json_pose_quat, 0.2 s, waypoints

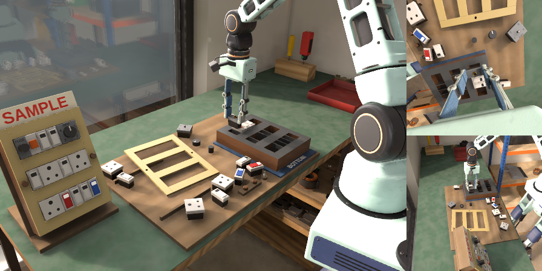R 476 -227 128, 0 0 -100, 98 -19 0, 43. Base. Camera -5 668 611, 48 -73 -49, -83 -56 2
{"arm": {"position": [0.476, -0.227, 0.128], "rotation": [0.002, -0.771, -0.637, 0.000], "gripper": 0.043}, "base": [0.000, 0.000, 0.000]}

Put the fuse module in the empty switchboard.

{"arm": {"position": [0.476, -0.227, 0.123], "gripper": 0.035}}
